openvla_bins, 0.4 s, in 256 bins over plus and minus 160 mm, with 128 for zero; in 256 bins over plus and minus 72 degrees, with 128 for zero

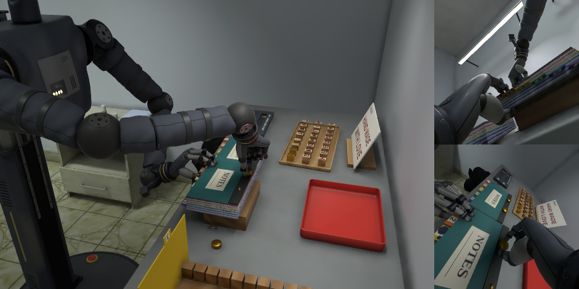R 84 67 1069, 2 89 45, 40 -42 82, 10, tips 16 30 124, 15 65 126, 7 44 64, -10 42 57, -22 41 51. L -18 76 1149, 94 27 -20, -15 86 48, 34, tips 15 -21 124, 23 -71 125, 6 -71 125, -11 -43 55, -22 -42 51. Base. Camera 1433, -2 -89 -45

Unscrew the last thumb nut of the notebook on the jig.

128 128 128 129 149 139 38 128 124 128 128 132 129 128 128 128 128 127 129 128 128 128 128 128 128 128 128 128 51 128 129 128 128 128 128 128 128 128 128 128 128 128 128 128 128 128 128
